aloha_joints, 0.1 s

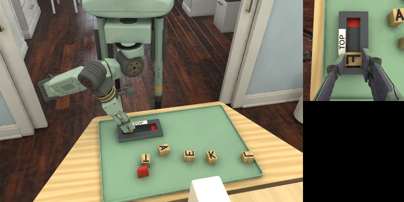R joints 62 85 -55 117 -61 106 -38, 590 20 69, -8 37 -93, 98 21 0, 35. Torso joints 565. Base. Camera 1259 126 750, -76 -2 -65, -2 100 0
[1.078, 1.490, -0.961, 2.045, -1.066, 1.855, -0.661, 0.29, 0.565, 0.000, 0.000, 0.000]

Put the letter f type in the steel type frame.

[1.088, 1.482, -0.963, 2.037, -1.072, 1.864, -0.678, 0.00, 0.565, 0.000, 0.000, 0.000]
